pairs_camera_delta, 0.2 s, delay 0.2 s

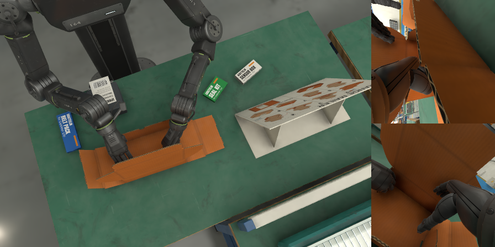R -194 99 1029, 23 43 87, 38 78 -49, 81, tips 13 -10 103, 17 89 104, 3 90 105, -11 90 103, -23 87 86. L -38 106 1134, 32 67 67, 80 -57 19, 0, tips 14 -31 104, 17 -40 103, 4 -41 103, -10 -42 100, -23 -47 91. Base. Camera 1927, 0 -30 -95

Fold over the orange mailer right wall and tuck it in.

R: position x=-44 y=+8 z=-21 rotation rx=-1.5 ry=+3.7 rz=-0.6 grip=-1 thumb thumb_x=+0 thumb_y=+4 thumb_z=+1 index index_x=+0 index_y=-5 index_z=+2 middle middle_x=+0 middle_y=-2 middle_z=+0 ring ring_x=+0 ring_y=-4 ring_z=+0 little little_x=+0 little_y=-2 little_z=+1 | L: position x=+2 y=+4 z=+16 rotation rx=+1.0 ry=+0.2 rz=+0.0 thumb thumb_x=+3 thumb_y=-28 thumb_z=-14 index index_x=+0 index_y=+11 index_z=-6 middle middle_x=+0 middle_y=+4 middle_z=-2 ring ring_x=+0 ring_y=+0 ring_z=+0 little little_x=+0 little_y=+0 little_z=+0
